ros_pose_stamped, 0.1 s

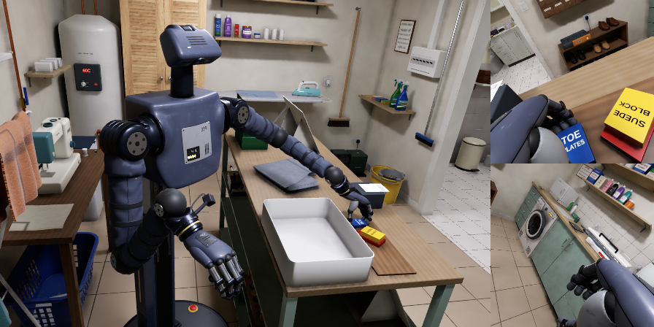R 480 -270 204, 34 0 -94, 94 0 34, 40, tips 15 19 124, 21 74 125, 4 74 125, -12 75 122, -27 77 109. L 524 517 25, 25 -12 -96, -61 -79 -6, 57, tips 15 -5 125, 21 -77 125, 4 -77 126, -12 -77 122, -27 -90 109. Base. Camera 860 -758 769, -54 74 -40, 79 61 7
right_pose: {position: {x: 0.4804, y: -0.2699, z: 0.2045}, orientation: {x: 0.696, y: 0.697, z: 0.121, w: 0.120}}
right_gripper: {position: 0.0400}
right_thumb: {thumb_x: 0.0148, thumb_y: 0.0194, thumb_z: 0.1241}
right_index: {index_x: 0.0211, index_y: 0.0743, index_z: 0.1253}
right_middle: {middle_x: 0.0042, middle_y: 0.0744, middle_z: 0.1253}
right_ring: {ring_x: -0.0124, ring_y: 0.0748, ring_z: 0.1217}
right_little: {little_x: -0.0273, little_y: 0.0773, little_z: 0.1089}
left_pose: {position: {x: 0.5237, y: 0.5167, z: 0.0252}, orientation: {x: 0.936, y: -0.324, z: 0.139, w: 0.019}}
left_gripper: {position: 0.0572}
left_thumb: {thumb_x: 0.0154, thumb_y: -0.0047, thumb_z: 0.1246}
left_index: {index_x: 0.0213, index_y: -0.0769, index_z: 0.1253}
left_middle: {middle_x: 0.0038, middle_y: -0.0771, middle_z: 0.1257}
left_ring: {ring_x: -0.0121, ring_y: -0.0770, ring_z: 0.1218}
left_little: {little_x: -0.0275, little_y: -0.0902, little_z: 0.1089}
base: {forward: 0.0000, left: 0.0000, turn_left: 0.000}

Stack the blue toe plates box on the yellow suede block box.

right_pose: {position: {x: 0.4806, y: -0.2698, z: 0.2045}, orientation: {x: 0.696, y: 0.697, z: 0.121, w: 0.120}}
right_gripper: {position: 0.0403}
right_thumb: {thumb_x: 0.0146, thumb_y: 0.0186, thumb_z: 0.1248}
right_index: {index_x: 0.0210, index_y: 0.0747, index_z: 0.1256}
right_middle: {middle_x: 0.0042, middle_y: 0.0748, middle_z: 0.1257}
right_ring: {ring_x: -0.0124, ring_y: 0.0749, ring_z: 0.1217}
right_little: {little_x: -0.0272, little_y: 0.0771, little_z: 0.1089}
left_pose: {position: {x: 0.5238, y: 0.5157, z: 0.0310}, orientation: {x: 0.936, y: -0.323, z: 0.140, w: 0.023}}
left_gripper: {position: 0.0413}
left_thumb: {thumb_x: 0.0154, thumb_y: -0.0187, thumb_z: 0.1246}
left_index: {index_x: 0.0213, index_y: -0.0716, index_z: 0.1245}
left_middle: {middle_x: 0.0038, middle_y: -0.0746, middle_z: 0.1249}
left_ring: {ring_x: -0.0121, ring_y: -0.0780, ring_z: 0.1218}
left_little: {little_x: -0.0274, little_y: -0.0895, little_z: 0.1089}
base: {forward: 0.0000, left: 0.0000, turn_left: 0.001}
